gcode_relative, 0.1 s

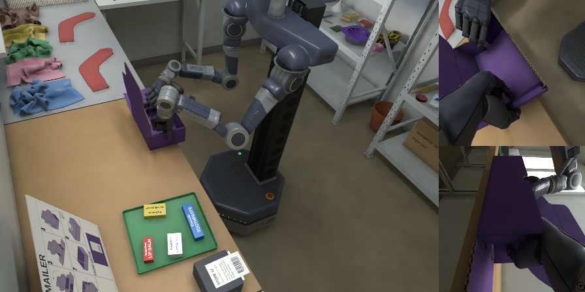R 538 -132 43, 86 9 -51, 11 93 36, 0, tips 16 48 120, 23 59 121, 6 44 75, -10 40 66, -21 39 60. L 516 85 49, 1 34 -94, -1 94 34, 6, tips 16 -32 123, 15 -63 124, 7 -43 67, -10 -40 60, -21 -40 54. Base. Camera 884 1058 1087, -38 -59 -72, -89 45 10

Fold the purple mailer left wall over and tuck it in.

T2 G91 G1 X0.0 Y0.7 Z0.7 A0.0 B0.0 C0.0 S0.0
T2 M100 (thumb) 0.1 -1.2 -1.1
T2 M100 (middle) 0.0 0.1 -1.0
T2 M100 (little) 0.0 -0.5 -1.3
